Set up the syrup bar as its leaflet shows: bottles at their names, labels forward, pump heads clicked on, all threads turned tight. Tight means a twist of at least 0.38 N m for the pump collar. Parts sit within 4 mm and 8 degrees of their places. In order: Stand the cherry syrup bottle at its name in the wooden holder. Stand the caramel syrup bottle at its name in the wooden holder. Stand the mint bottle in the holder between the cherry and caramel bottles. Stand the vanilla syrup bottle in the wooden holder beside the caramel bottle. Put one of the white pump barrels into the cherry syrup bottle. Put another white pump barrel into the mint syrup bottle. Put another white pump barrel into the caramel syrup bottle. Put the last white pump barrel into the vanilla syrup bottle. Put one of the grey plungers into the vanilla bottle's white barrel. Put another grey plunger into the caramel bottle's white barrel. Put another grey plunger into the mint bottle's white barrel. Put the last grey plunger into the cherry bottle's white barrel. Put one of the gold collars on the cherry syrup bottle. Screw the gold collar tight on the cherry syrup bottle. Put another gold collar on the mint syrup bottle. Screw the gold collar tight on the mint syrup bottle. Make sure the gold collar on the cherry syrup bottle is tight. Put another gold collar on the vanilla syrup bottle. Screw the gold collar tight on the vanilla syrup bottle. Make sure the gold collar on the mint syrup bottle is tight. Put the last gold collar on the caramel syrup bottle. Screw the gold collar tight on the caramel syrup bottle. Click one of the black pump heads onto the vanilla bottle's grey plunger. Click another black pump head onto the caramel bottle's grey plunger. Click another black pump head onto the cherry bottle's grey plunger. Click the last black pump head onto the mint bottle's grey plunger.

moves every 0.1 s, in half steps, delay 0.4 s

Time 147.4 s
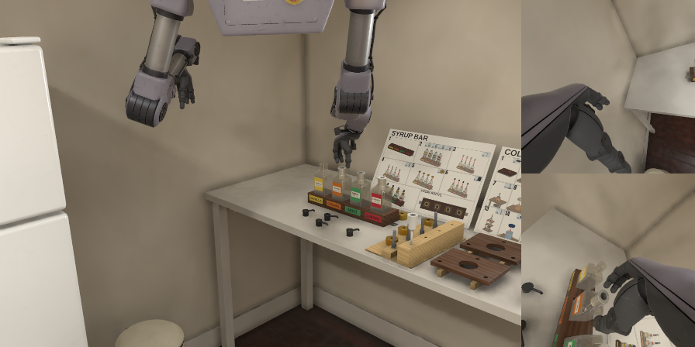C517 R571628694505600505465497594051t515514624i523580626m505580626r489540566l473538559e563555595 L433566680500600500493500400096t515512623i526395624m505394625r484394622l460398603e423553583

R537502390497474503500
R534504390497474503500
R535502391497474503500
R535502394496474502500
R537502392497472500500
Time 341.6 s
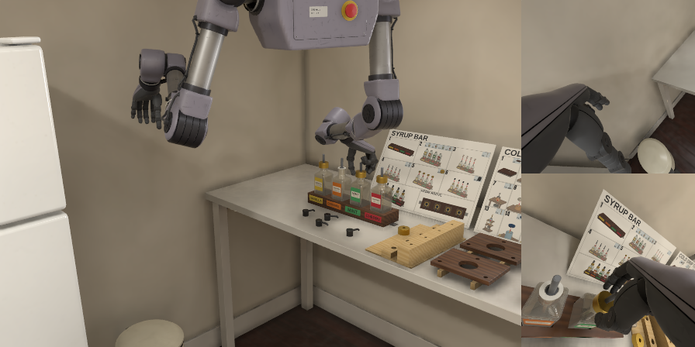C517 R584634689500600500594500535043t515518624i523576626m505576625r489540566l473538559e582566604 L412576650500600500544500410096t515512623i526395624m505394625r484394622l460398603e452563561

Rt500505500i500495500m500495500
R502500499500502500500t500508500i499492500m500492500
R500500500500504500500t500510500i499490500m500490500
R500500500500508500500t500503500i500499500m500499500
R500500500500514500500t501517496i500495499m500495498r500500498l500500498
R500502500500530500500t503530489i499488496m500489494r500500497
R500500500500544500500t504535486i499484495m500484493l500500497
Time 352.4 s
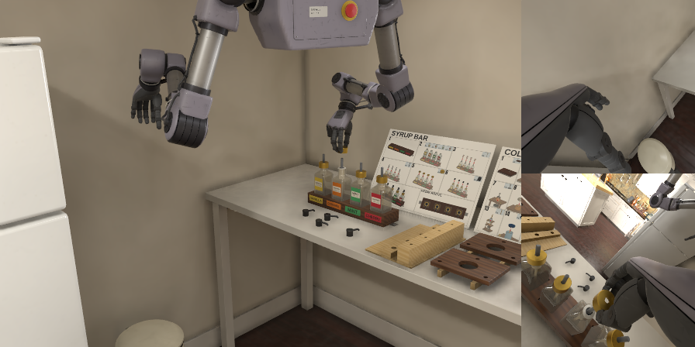C517 R569616705499600500441499419030t515523624i522568626m505567625r488543555l472540551e602560652 L412576650500600500544500410096t515512623i526395624m505394625r484394622l460398603e452563561

R499528498
R499532498
R500530500
R500524500
R500522500
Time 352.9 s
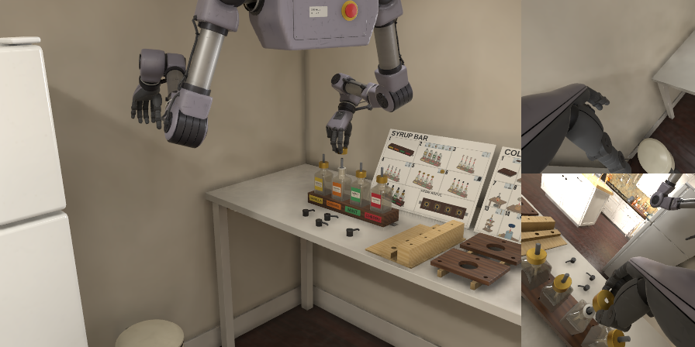C517 R569619705500600500441500419030t515523624i522568626m505567625r488543555l472541551e600560651 L412576650500600500544500410096t515512623i526395624m505394625r484394622l460398603e452563561

R500524500
R500526500
R500526500
R500524500
R500520500
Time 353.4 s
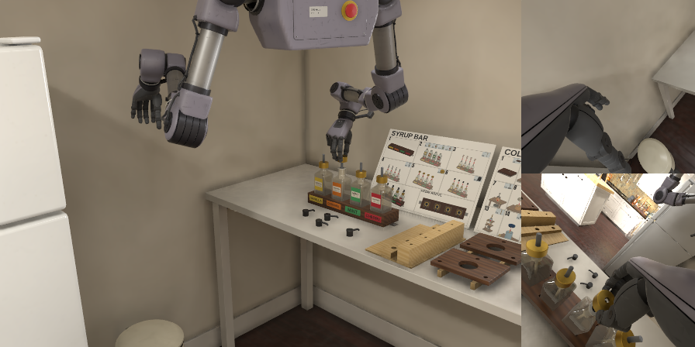C517 R569626705499600500441499419030t515523624i522568626m505567625r488543555l472541551e597561652 L412576650500600500544500410096t515512623i526395624m505394625r484394622l460398603e452563561

R500518500
hold
R500504500
Rt503524494i499485496m500491497
Rt503526492i499483495m500489496
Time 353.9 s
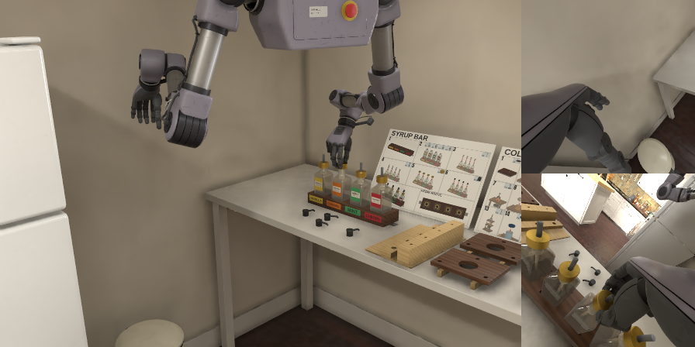C517 R569632705500600500441500419030t515523624i522568626m505567625r488543555l472541551e594561653 L412576650500600500544500410096t515512623i526395624m505394625r484394622l460398603e452563561

R500502500500504500500t503527492
R500502500500522500500t503524493i499484495m500490496
R500502500502546499500t502522494i499486496m500491497
R502504499501574498500t502521494i499487496m500492497
R500504500500594500500t502520495m500493498
R500504500501604502500t503520495i499488497
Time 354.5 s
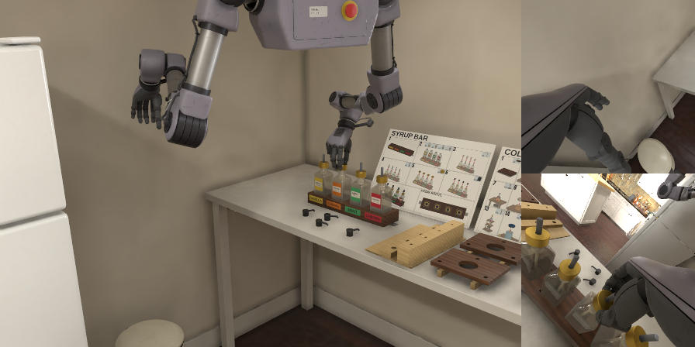C517 R569633705500600500441499420030t515523624i522568626m505567625r488543555l472541551e594561653 L412576650500600500544500410096t515512623i526395624m505394625r484394622l460398603e452563561

R502504499502606501500t503521495i499487497
R502504499502608501500
R500504500501608502500m500492497
R500504500501608502500
R499504498502604499500
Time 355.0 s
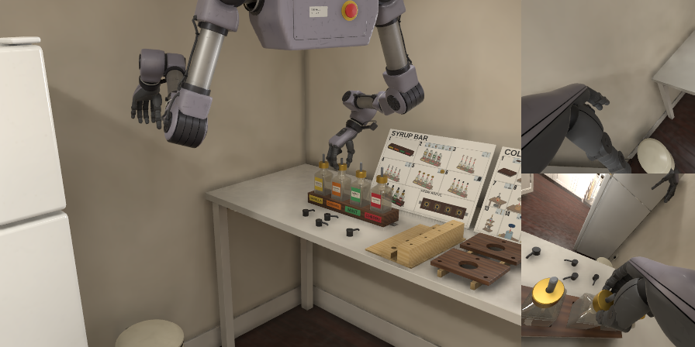C517 R569633706501600500402501482030t515522624i522568626m505567625r488543555l472541551e613560637 L412576650500600500544500410096t515512623i526395624m505394625r484394622l460398603e451563561

R501502498502606499500
R499502498502608499500t503521495i499488497m500493498
R500502500502606499500
R499502498504606499500
R500502500503606497500
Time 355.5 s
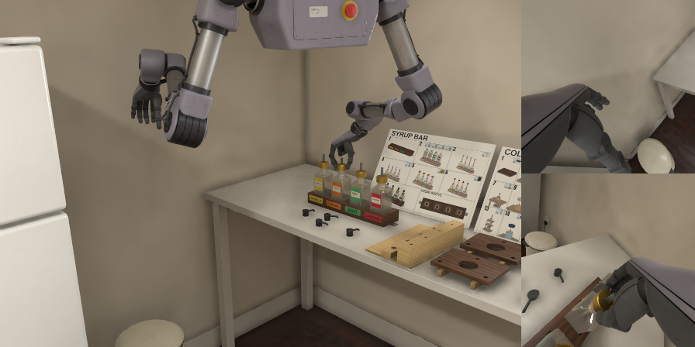C517 R569633706500600499423501563030t515522624i522568626m505567625r488543555l472541551e613561619 L412576650500600500544500410096t515512623i526395624m505394625r484394622l460398603e451563561

R500502500501606498500
R500502500499608498500
R500502500501606498500t503520495m500494498
R500502500501608498500
R500502500500608500500
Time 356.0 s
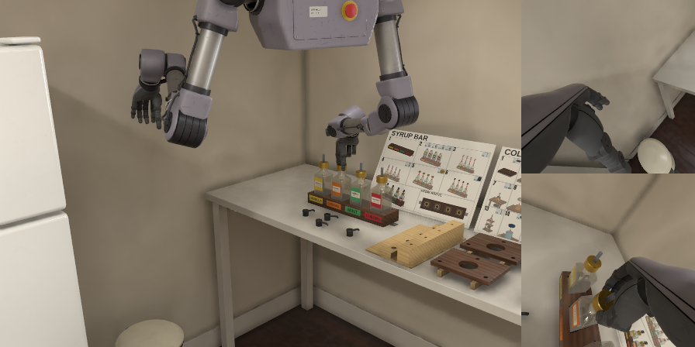C517 R569633706500600500517500599030t515522624i522568626m505567625r488543555l472541551e587566607 L412576650500600500544500410096t515512623i526395624m505394625r484394622l460398603e452563561

R500500500500608500500
R500502500499606498500
R499502498498608499500
R500500500498602499500
R500500500498586499500
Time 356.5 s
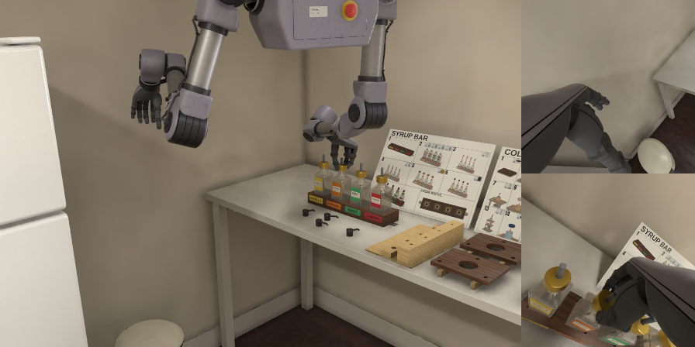C517 R569633706499600501586500551030t514522624i522568626m505567625r488543555l472541551e573568616 L412576650500600500544500410096t515512623i526395624m505394625r484394622l460398603e452563561

R500500500498562501500
R500500500498536501500
R500500500500514500500
R500500500500504500500
hold
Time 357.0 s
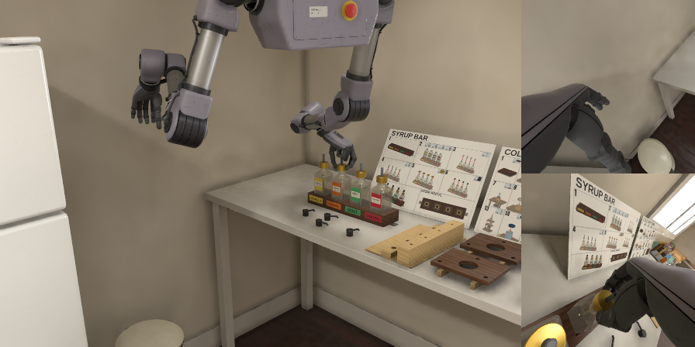C517 R569633705500600501592500460030t514522624i522568626m505567625r488543555l472541551e566565640 L412576650500600500544500410096t515512623i526395624m505394625r484394622l460398603e452563561

hold
Rt502512498i499493499m500496499
R500498500t500502500i500499500m500499500
R500498500500498500500t500499500i500501500m500501500
R500500500500496500500
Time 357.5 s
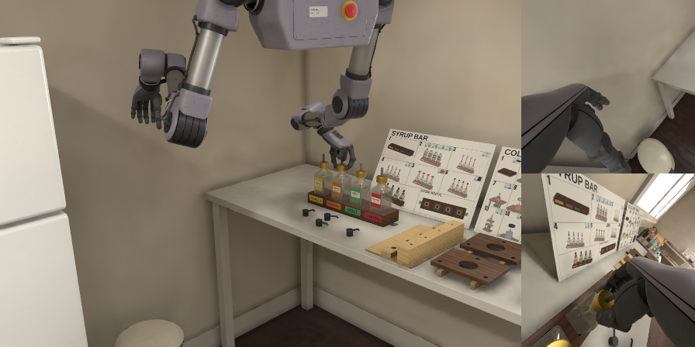C517 R569633705500600500587500451030t514522624i522568626m505567625r488543555l472541551e566565642 L412576650500600500544500410096t515512623i526395624m505394625r484394622l460398603e452563561

R498500501500490500500t500500499i500501500m500501500
R500500500500482500500t500499500m500501500
R500500500500466500500t500496500i500504500m500504500
R501500502500446500500t500495500i501508499m500507500r500498504l500498503
R500500500500422500500t501497500i501506499r500497506l500499504
R500502500500400500500t501500500r500498507l500499504
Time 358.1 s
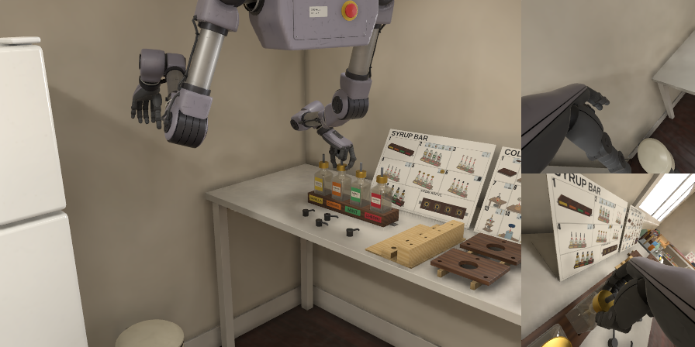C517 R569633705500600500590500455034t514520624i523570626m505569625r488543555l472541551e566565641 L412576650500600500544500410096t515512623i526395624m505394625r484394622l460398603e452563561

R501502498500388500500r500499506l500499505
R500500500502388499500r500499505
R498500501502386499500i500499500l500499504
R500500500502386501500
R500500500501386502500
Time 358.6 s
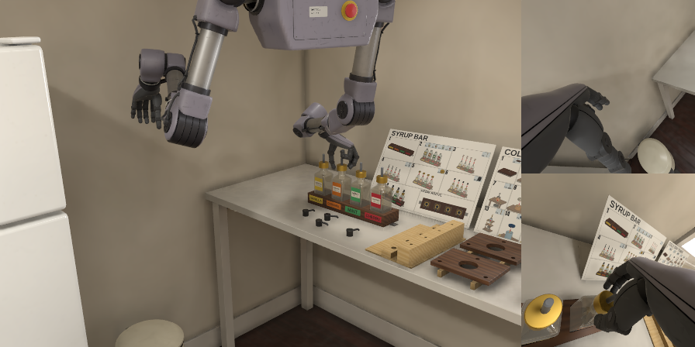C517 R569633706500600499598500519045t515516624i523577625m505576625r489541562l473539555e568567627 L412576649500600500544500410096t515512623i526395624m505394625r484394622l460398603e452563561

R500500500501388502500
R500498500501388502500
R500498500501386502500
R500498500501388502500
R498498501501386504500
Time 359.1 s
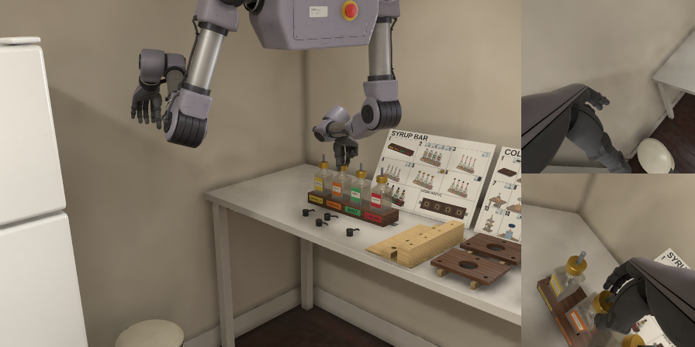C517 R569633706501600499534501594044t515517624i523576625m505576625r489540566l473538560e583567608 L412576650500600500544500410096t515512623i526395624m505394625r484394622l460398603e451563561

R500498500499386504500
R500498500499388502500
R498498501499388502500
R498498499497386503500
R500498500497386503500
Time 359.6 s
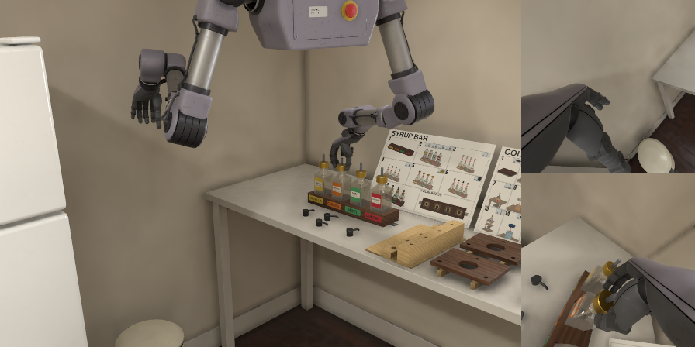C517 R569633706502600500429501571044t515517624i523576625m505576625r489540566l473538560e611562616 L412576650500600500544500410096t515512623i526395624m505394625r484394622l460398603e452563561

R500498500496386501500
R500498500496384501500
R498496501496388501500
R500496500496408499500
R498498499498434499500
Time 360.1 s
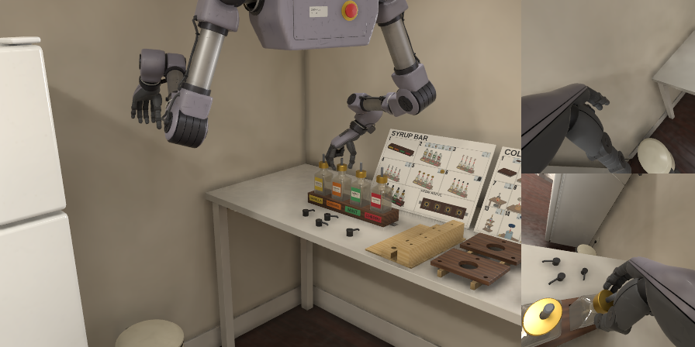C517 R569633705501600502401501488044t515517624i523576625m505576625r489540566l473538560e614560635 L412576650500600500544500410096t515512623i526395624m505394625r484394622l460398603e452563561

R499500498498464499500
hold
hold
hold
R500500500t500502500i500498500m500498500
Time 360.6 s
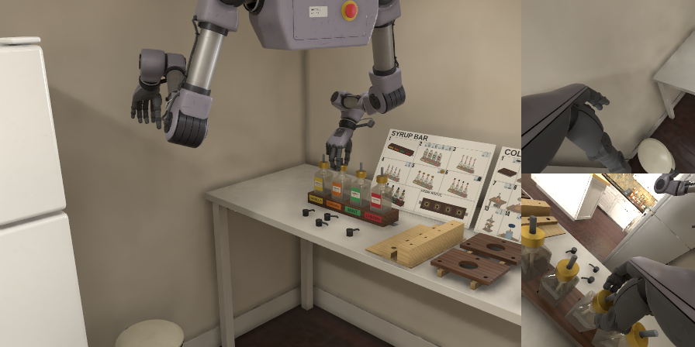C517 R569633705499600501439500421044t515517624i523576625m505576625r489540566l473538560e596561652 L412576650500600500544500410096t515512623i526395624m505394625r484394622l460398603e452563561

R501500502t500505500i500495500m500495500
Rm500495500
R502500501500502500500t500505500i500495500m500495500
R502500499500508500500t500504500i500495500m500495500
R500500500500514500500t500504500i500499500
R500500500500530500500t501513497i500494498m500494498r500501499l500500499
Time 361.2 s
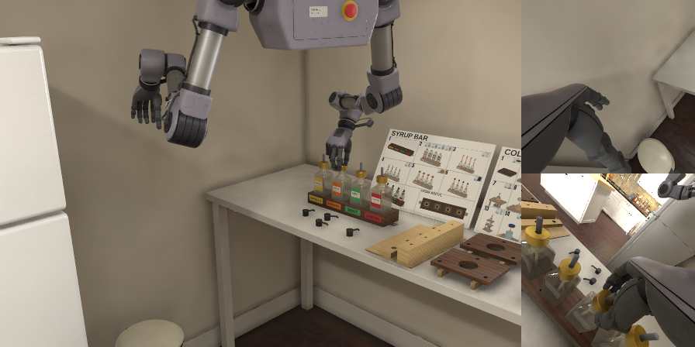C517 R569633706500600500441500419036t515521624i523572625m505572625r489540566l473538560e594561653 L412576650500600500544500410096t515512623i526395624m505394625r484394622l460398603e452563561

R500500500500550500500t503527491i499488496m500489495r500500497l500500497
R502500499500574500500t504535487i499482495m500484493
R502500499500594500500r500500497
R500500500501604502500t505534487i498480495m500482493r500500497l500500498
R500500500502606501500t505533488i498481495m500483494r500500497l500500498
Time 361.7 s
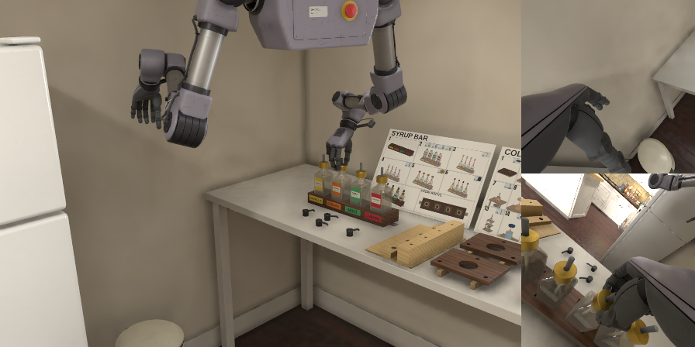C517 R569633706500600500428500430031t514524624i523570625m505569625r489540565l473538559e597561651 L412576650500600500544500410096t515512623i526395624m505394625r484394622l460398603e452563561

R500500500502606501500t505530489i499483495m500484494r500500497l500500498
R500500500502604501500t505527491i499485496m500487495r500501497l500500498
R500500500502604501500t504523493i499487497m500489496r500501497l500501498
R500500500502602499500t504521494i499489497m500490496l500501498
R498500501502604499500t503519495m500491497r500501498l500501498
